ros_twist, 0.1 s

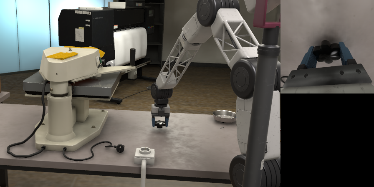R 757 -233 35, 0 0 -100, -61 -79 0, 60. Camera -573 1097 731, 72 -64 -27, -66 -75 3

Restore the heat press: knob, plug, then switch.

twist: {linear: {x: 0.014, y: 0.015, z: 0.213}, angular: {x: -0.11, y: -0.31, z: 0.62}}
gripper: {position: 0.052}
